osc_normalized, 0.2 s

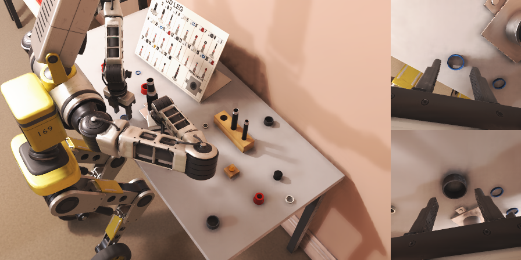R 298 -136 49, 11 26 -96, -92 38 0, 65. L 222 44 34, 0 1 -100, 38 -93 -1, 52. Base. Camera -117 -929 1186, 35 51 -78, 82 -57 0

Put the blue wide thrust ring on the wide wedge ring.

[0.000, 0.000, 0.000, 0.000, 0.000, 0.000, -0.17, 0.001, -0.002, -0.020, 0.000, 0.000, 0.000, 0.06, 0.000, 0.000, 0.000]
